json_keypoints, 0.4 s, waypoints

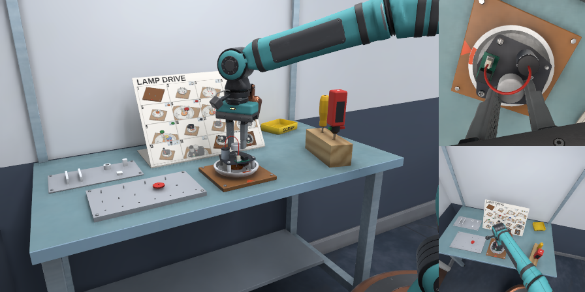R 615 -84 97, 1 0 -100, 98 -20 1, 29. Base. Camera 369 840 410, 29 -90 -32, -95 -30 -3
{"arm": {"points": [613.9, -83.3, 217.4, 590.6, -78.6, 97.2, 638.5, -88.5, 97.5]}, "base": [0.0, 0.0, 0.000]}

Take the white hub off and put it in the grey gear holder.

{"arm": {"points": [615.5, -95.0, 247.9, 606.2, -93.1, 127.9, 626.2, -97.3, 128.0]}, "base": [-0.2, 0.1, 0.000]}
